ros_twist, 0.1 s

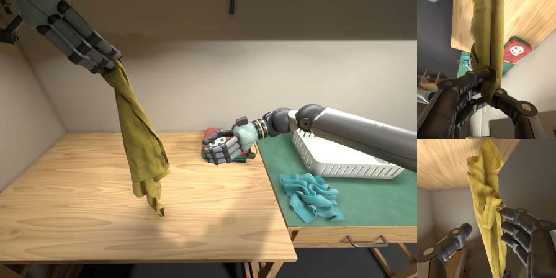R 567 17 279, -19 93 -31, -98 -19 5, 45, tips 0 -32 145, 23 30 147, 0 30 147, -23 31 147. L 513 217 541, 24 -53 -82, 94 34 5, 0, tips 0 4 142, 23 -3 144, 0 -12 147, -23 -3 144. Base. Head 2 36. Camera 142 4 623, 81 3 -59, 4 -100 0

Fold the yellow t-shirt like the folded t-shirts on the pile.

right_twist: {linear: {x: 0.000, y: 0.000, z: 0.000}, angular: {x: 0.00, y: 0.00, z: 0.00}}
right_gripper: {position: 0.045}
right_thumb: {thumb_x: 0.000, thumb_y: 0.000, thumb_z: 0.000}
right_index: {index_x: 0.000, index_y: 0.000, index_z: 0.000}
right_middle: {middle_x: 0.000, middle_y: 0.000, middle_z: 0.000}
right_ring: {ring_x: 0.000, ring_y: 0.000, ring_z: 0.000}
left_twist: {linear: {x: 0.000, y: 0.000, z: 0.000}, angular: {x: 0.00, y: 0.00, z: 0.00}}
left_gripper: {position: 0.000}
left_thumb: {thumb_x: 0.000, thumb_y: 0.000, thumb_z: 0.000}
left_index: {index_x: 0.000, index_y: 0.000, index_z: 0.000}
left_middle: {middle_x: 0.000, middle_y: 0.000, middle_z: 0.000}
left_ring: {ring_x: 0.000, ring_y: 0.000, ring_z: 0.000}
cmd_vel: {linear: {x: 0.000, y: 0.000}, angular: {z: 0.00}}
head: {pan: 0.00, tilt: 0.00}
